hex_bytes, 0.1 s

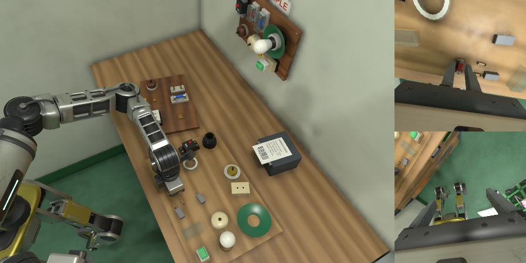R -220 602 46, 0 100 0, -9 0 -100, 110. L -93 900 391, 0 100 -1, 46 0 -89, 22. Base. Camera 933, -1 82 57, 100 1 0

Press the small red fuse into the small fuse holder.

8008008008008008000008017FE813800800800CCD800800800
